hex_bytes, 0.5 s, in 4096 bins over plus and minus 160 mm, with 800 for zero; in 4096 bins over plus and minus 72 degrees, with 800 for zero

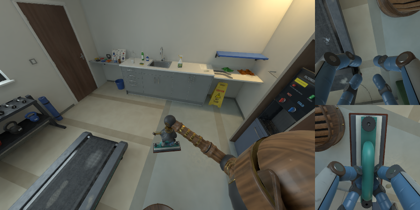R 83 823 473, 0 100 0, 66 0 75, 4, tips 0 -14 175, 11 0 176, 0 9 175, -8 -2 175. L -554 649 -301, 0 100 0, 96 0 29, 40, tips 0 30 179, 30 0 179, 0 -29 179, -30 0 179. Base. Head -17 40. Camera 1823, 0 65 76, 100 0 0

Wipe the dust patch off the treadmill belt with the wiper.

803804803800800800FFF8008008008008008008008008008008008008058027FF800800800CB9800800800800800800800800800800800800DCF87A9AB800800
